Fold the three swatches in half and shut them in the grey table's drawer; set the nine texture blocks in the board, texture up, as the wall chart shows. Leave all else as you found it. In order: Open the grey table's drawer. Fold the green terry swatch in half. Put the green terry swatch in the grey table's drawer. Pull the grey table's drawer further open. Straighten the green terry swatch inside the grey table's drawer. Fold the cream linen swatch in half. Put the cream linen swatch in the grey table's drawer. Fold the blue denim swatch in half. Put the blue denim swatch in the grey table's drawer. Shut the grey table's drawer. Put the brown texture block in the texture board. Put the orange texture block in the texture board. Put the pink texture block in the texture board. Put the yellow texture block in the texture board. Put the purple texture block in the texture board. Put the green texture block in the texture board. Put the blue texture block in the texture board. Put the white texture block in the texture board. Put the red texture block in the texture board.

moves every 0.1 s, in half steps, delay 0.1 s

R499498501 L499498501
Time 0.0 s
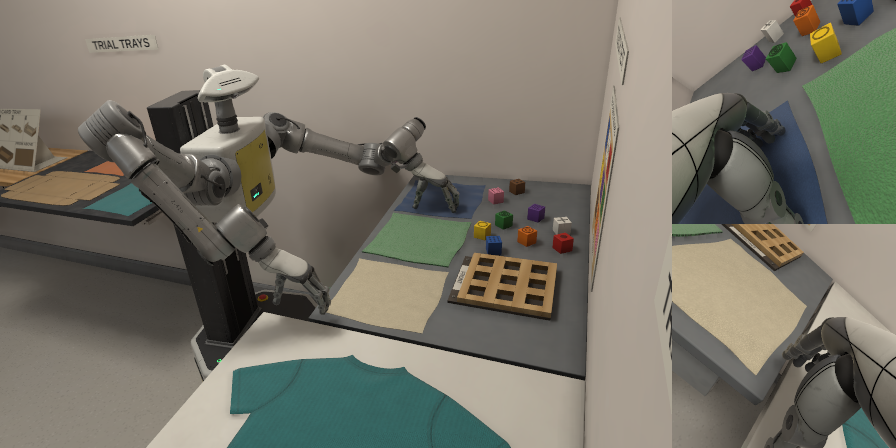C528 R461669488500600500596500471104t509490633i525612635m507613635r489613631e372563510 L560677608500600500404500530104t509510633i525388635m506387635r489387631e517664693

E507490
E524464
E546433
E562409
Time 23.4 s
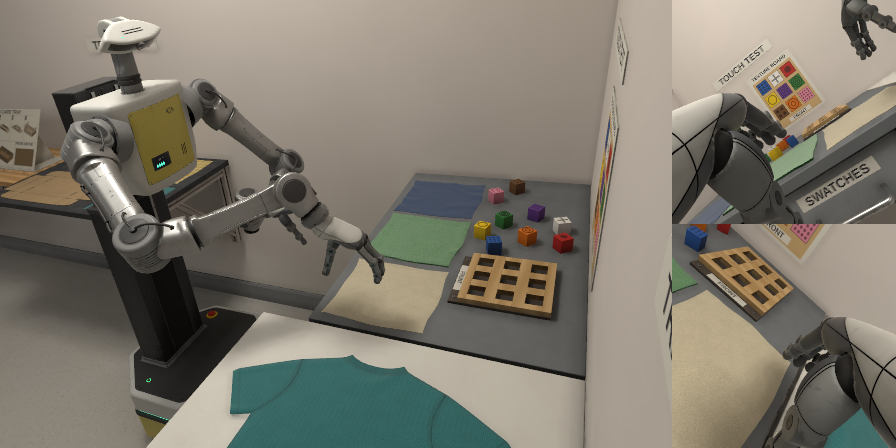C528 R493651487500600500596500472104t509490633i525612635m506613635r489613631e382618484 L464671573565570471436571529096t509505634i525393636m506393635r489392631e436657680

L509532492498500494500t502491499i500509499m500510500r500510500
L512536488498500494500t502491500i500509500m500511500r500510500e500502489
L512538488498502494500t502490500i500510500m500511500r500510500e501502487
L512538488497502493500t502490500i500510500m500511500r500511500e499504487
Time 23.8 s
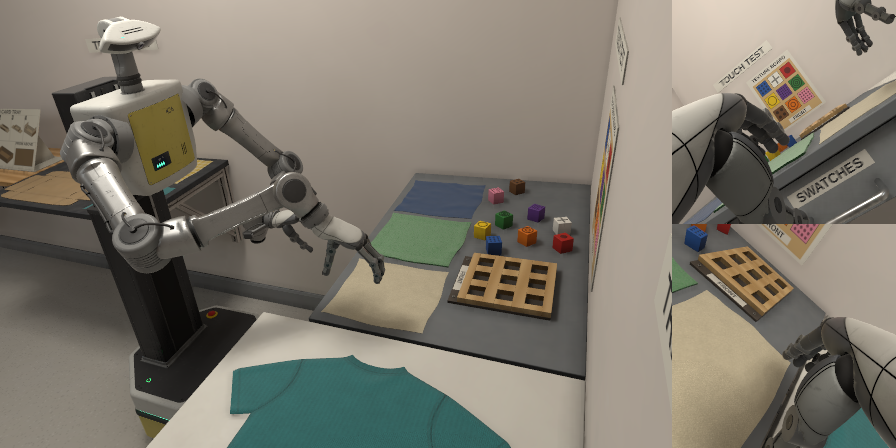C528 R493651487500600500596500472104t509490633i525612635m506613635r489613631e382618484 L467679570568566469440575528067t512491634i525408636m506408635r489407631e435659678

L510538489497500493500t502489500i500511500m500510500r500511500e495506485
L510538489498500494500t500497500i500501500m500501500r500506500e497506482
L512536488498500494500t501485498i500508499m500504499r500505500
L512538488496500495500t500500501i500503500m500503500r500502500
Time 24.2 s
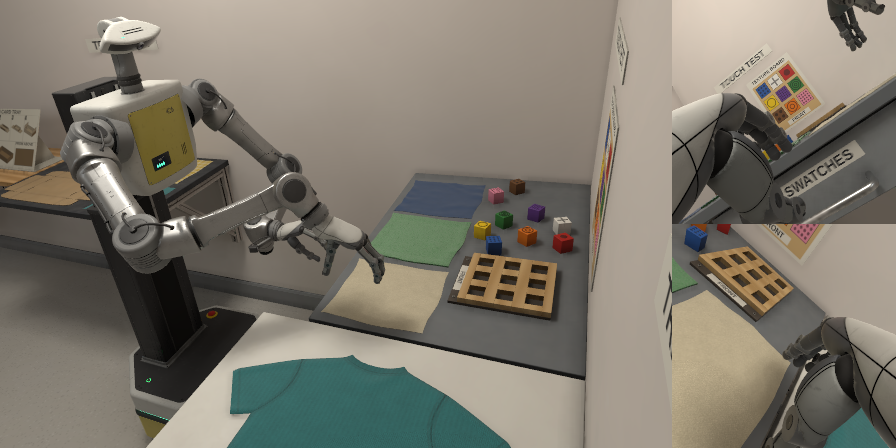C528 R493651487500600500596500472104t509490633i525612635m506613635r489613631e382618484 L469686568571563468443578526051t513482634i525415636m506415635r489417631e434660676

L512536486496500495500t500499500i500504500m500504500r500502500
L512536488498500494500t500493499i500505499m500502500
L514534487498500494500t502478496i499512498m500505499
L519534488498502494500t500502500i500499500m500501500
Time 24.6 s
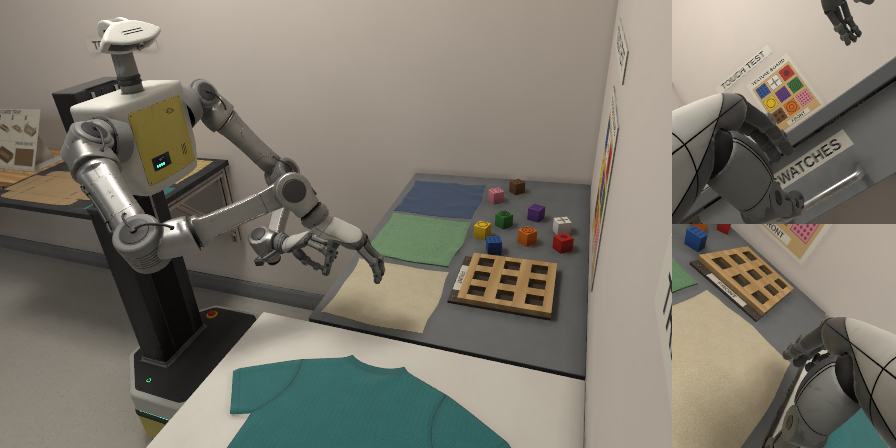C528 R493651487500600500596500472104t509490633i525612635m506613635r489613631e382619484 L472694565574559467446581524036t515473633i525423635m506420635r489419631e433662672

L521530489
L526526489499500498500m500498501e506496473
L528524488e507494471
L529522485
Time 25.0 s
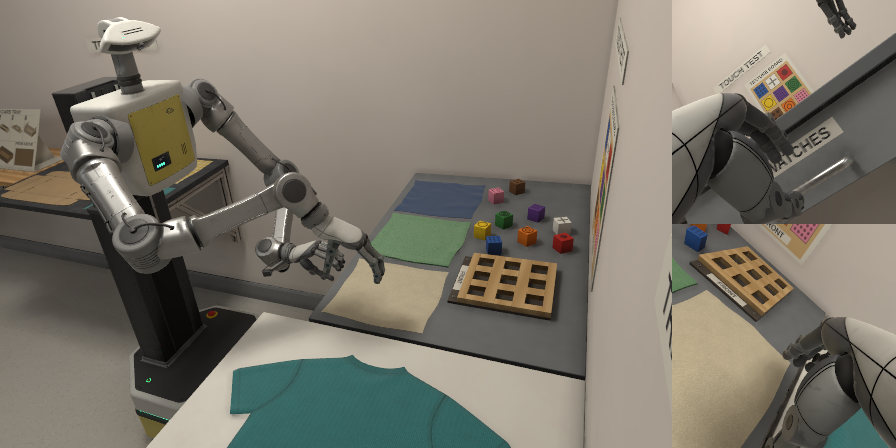C528 R493651487500600500596500472104t509490633i525612635m506613635r489613631e382618484 L478701562575557466448582524042t514478634i525421635m506420635r489419631e432662667

L528522488
L526518489
L520514491
L517510495
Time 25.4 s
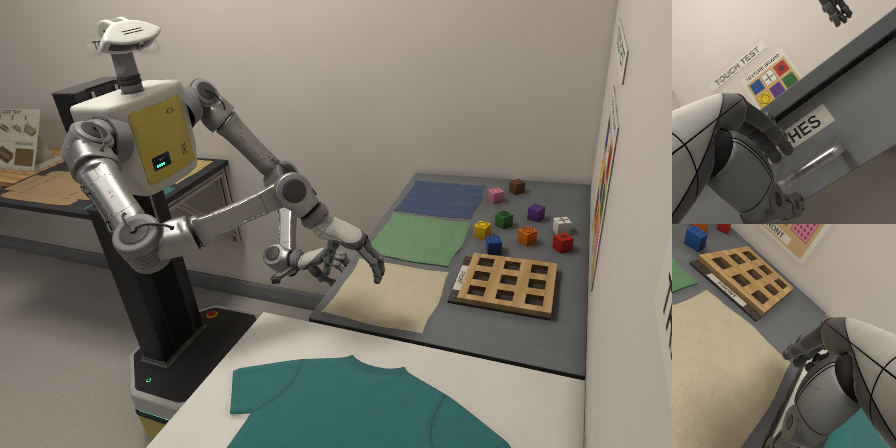C528 R493651487500600500596500472104t509490633i525612635m506613635r489613631e382618484 L483705559575557466448582524042t514479634i525420635m506420636r489419631e433661662

L512508497
L507504497
L504502498
hold
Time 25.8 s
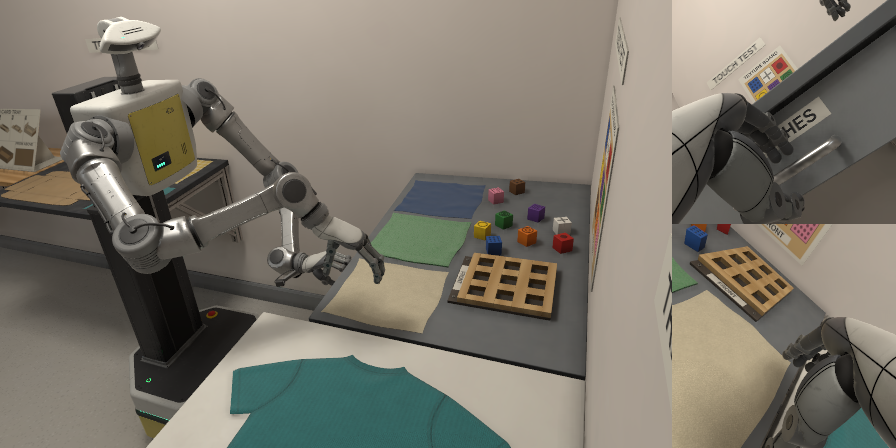C528 R493651487500600500596500472104t509490633i525612635m506613635r489613631e382618484 L486707558575557466448582524042t514479634i525420635m506420636r489419631e433661659

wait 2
Lt500497501i500502501m500504500r500504500
L502500499t501496501i500504501m500505500r500505500
Lt501496500i500505500m500506500r500505500
L502500499t501495500i500507500m500505500r500505500
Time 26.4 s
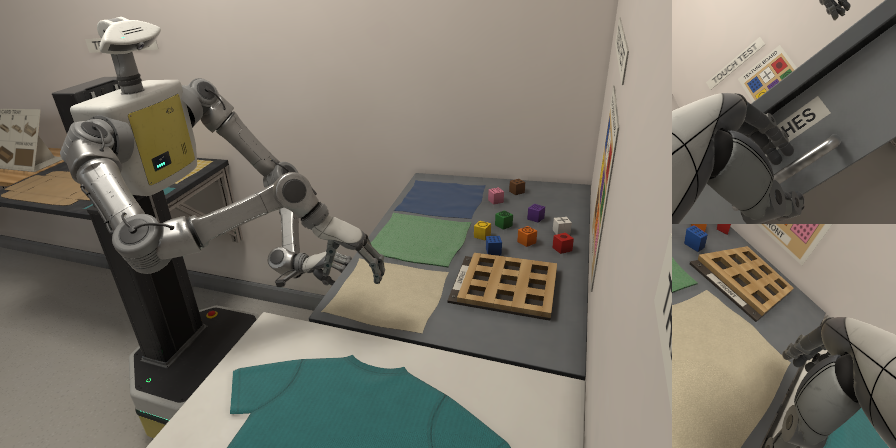C528 R493651487500600500596500472104t509490633i525612635m506613635r489613631e382618484 L486708557575557466448582524038t514476634i525422636m506423636r489423631e433661659

L503500501t501495500i500507500m500506500r500505500
L503500501i500506500m500506500r500505500
Lt501496500i500507500m500506500r500505500
Lt501496500i500507500m500506500r500505500
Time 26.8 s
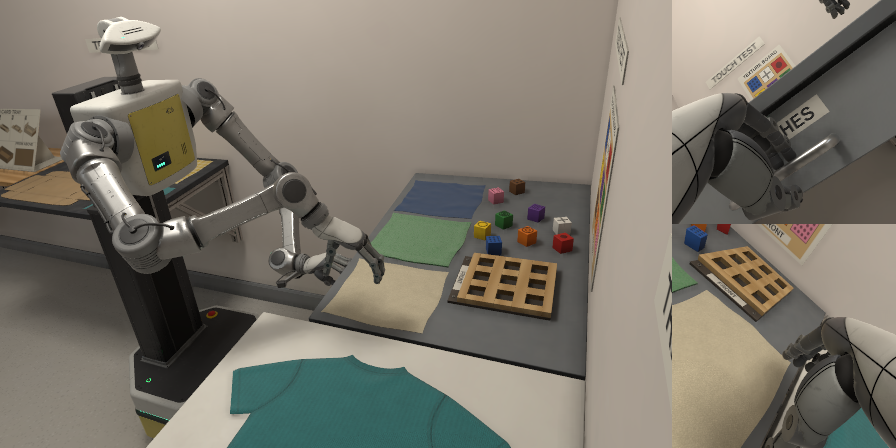C528 R493651487500600500596500472104t509490633i525612635m506613635r489613631e382618484 L487708557575557466448582524024t515471634i525431636m506431636r489429631e433661658

Lt501496500i500507500m500506500r500505500
Lt501496500i500507499m500506499r500505500
Lt501495500i500507499m500506499r500505500
Lt501495500i500502499m500501500r500505500
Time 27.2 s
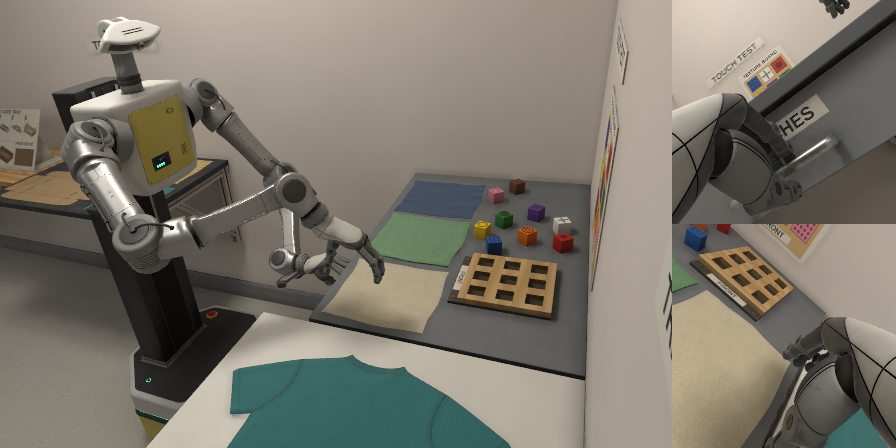C528 R493651487500600500596500472104t509490633i525612635m506613635r489613631e382618484 L487708557575557466448582524012t516466634i525439636m506438636r489435631e433661658

Lt501495500r500505500
Lt501495500r500500499
Lt501495500r500500499
Lt500493498i499505499m500503499r500503499
Lt502481492i497513495m500507497r500504498
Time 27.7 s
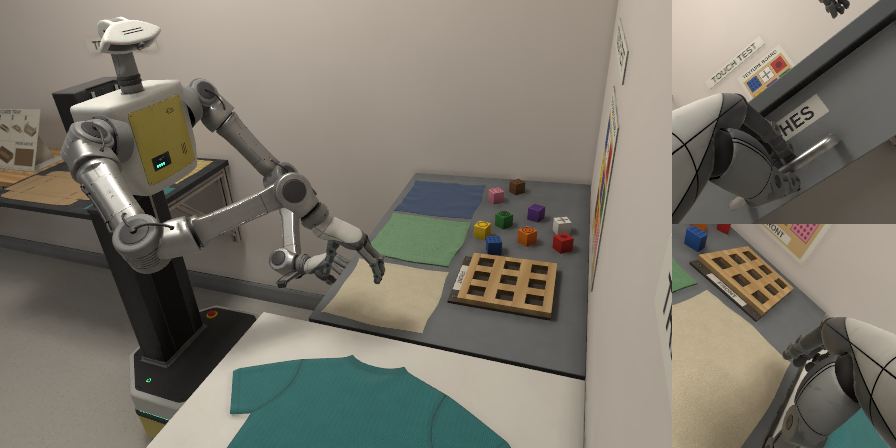C528 R493651487500600500596500472104t509490633i525612635m506613635r489613631e382618484 L487708557575557466448582524004t517459635i525439636m506439636r489437632e433661658

Lt504469484i496520491m499511495r500507497
Lt504467482i496521489m499511494r500507497
Lt503468483i497521490m500510495r500506498
Lt503469484r500506498
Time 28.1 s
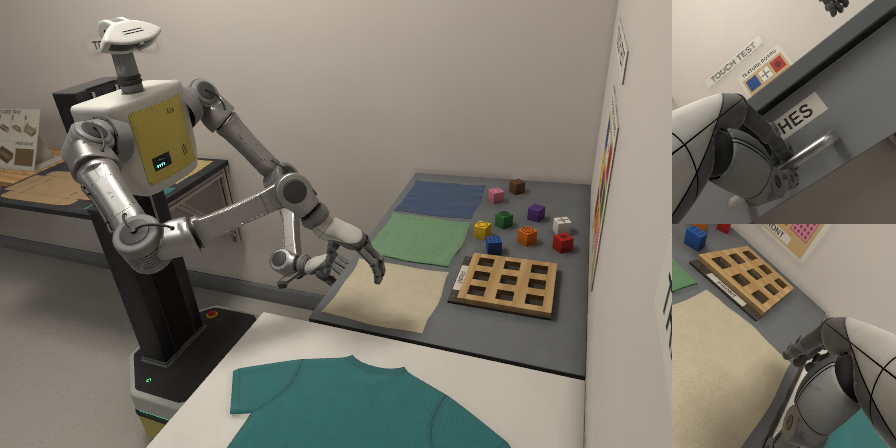C528 R493652487500600500596500472104t509490633i525612635m506613635r489613631e382618484 L488709557575557466448582524000t518455633i526442635m506443634r489439631e433661658

Lt503470485
L490492502t504468484i494518492r500505498
L486492504t504468484
L480492509t504468483
L472492512t504469483
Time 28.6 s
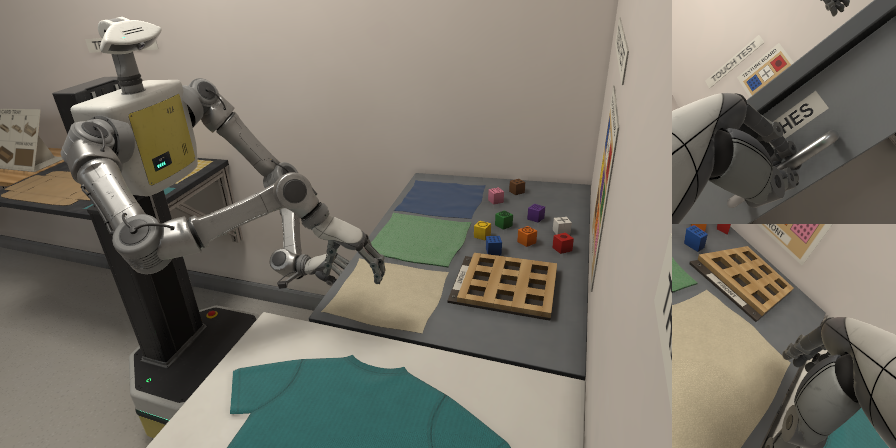C528 R493651487500600500596500472104t509490633i525612635m506613635r489613631e382618484 L487709557575557466448582524000t518455633i528442635m507443634r489439631e433661659

L465492515t504469483
L460492517t504469483
L456492519t504469484
L456492519t504469484
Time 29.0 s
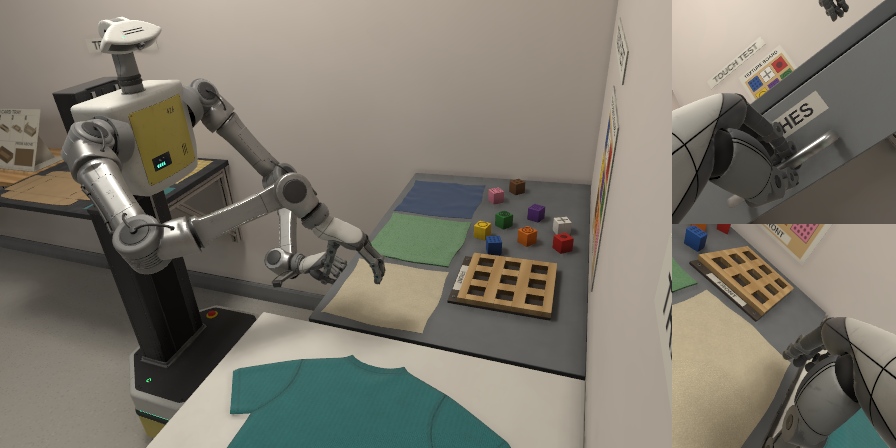C528 R493651487500600500596500472104t509490633i525612635m506613635r489613631e382618484 L482709560575557466448582524000t518455633i528442635m507443634r489439631e431663661

L454492520t504469484
L454492520t504469484
L454492520t504469484
L454492520t504469484
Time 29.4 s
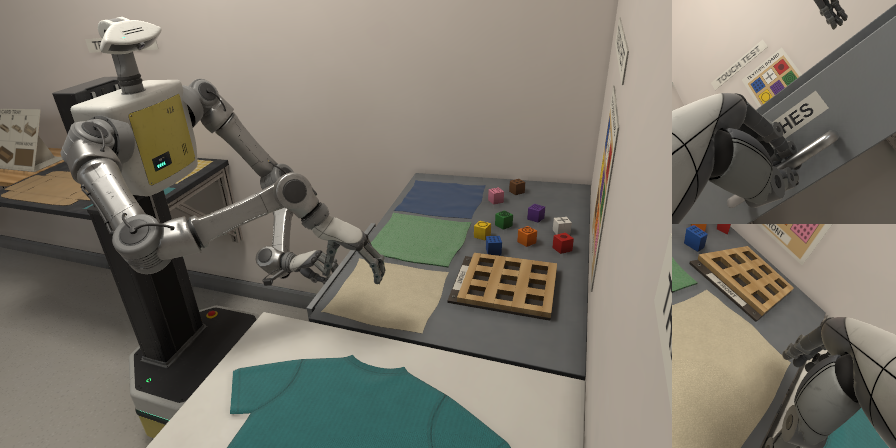C528 R493651487500600500596500472104t509490633i525612635m506613635r489613631e382618484 L474709564575558466448582524000t518455633i528442635m507443634r489439631e427665667

L454492520t504469484
L454492520t504469484
L454492520t504469484
L454492520t504469484
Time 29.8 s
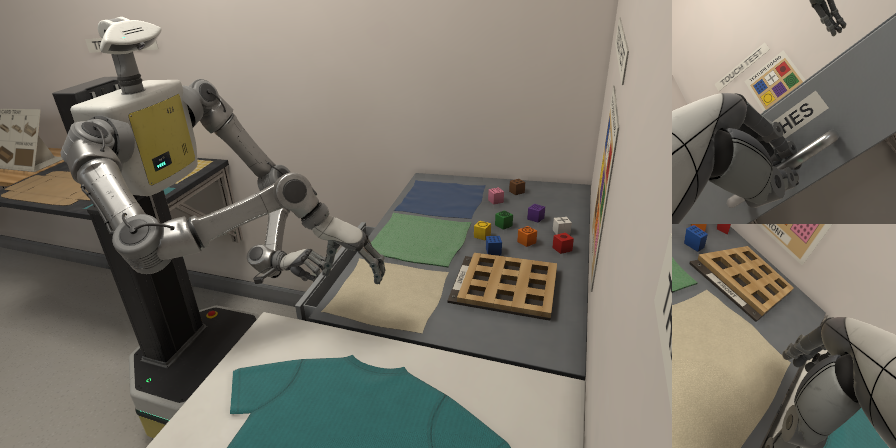C528 R493651487500600500596500472104t509490633i525612635m506613635r489613631e382618484 L467709567575557466448582524000t518455633i528442635m507443634r489439631e425667670

L454492520t504469484
L454492520t504469484
L454492520t504469484
L454492520t504469484
